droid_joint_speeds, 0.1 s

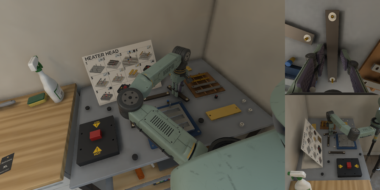R joints -41 104 84 101 75 93 100, 715 -95 873, 0 0 -100, 33 -95 0, 36. Torso joints 578. Base. Camera 160 205 1459, 71 -10 -69, -25 -96 -11

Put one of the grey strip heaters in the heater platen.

[0.00, 0.00, 0.00, 0.00, 0.00, 0.00, 0.00, 0.87, 0.000, 0.000, 0.000, 0.00]
